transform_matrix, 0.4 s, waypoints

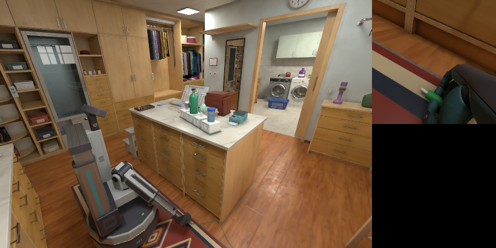R 447 -345 -2, -7 32 -94, 98 22 0, 0, tips 19 36 103, 19 59 100, 7 33 81, -8 30 73, -17 31 64. Base. Camera -150 -1196 1475, 56 73 -39, 79 -62 -3
matrix: -0.206 0.976 -0.073 0.447 0.922 0.219 0.319 -0.345 0.327 -0.001 -0.945 -0.002; gripper: 0.000; thumb: 0.019 0.036 0.103; index: 0.019 0.059 0.100; middle: 0.007 0.033 0.081; ring: -0.008 0.030 0.073; little: -0.017 0.031 0.064
base: 0.000 0.000 0.000

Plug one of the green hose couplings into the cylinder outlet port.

matrix: -0.210 0.975 -0.067 0.447 0.921 0.220 0.322 -0.345 0.329 0.006 -0.944 0.008; thumb: 0.021 0.059 0.086; index: 0.023 0.041 0.088; middle: 0.007 0.031 0.074; ring: -0.008 0.028 0.067; little: -0.016 0.030 0.059
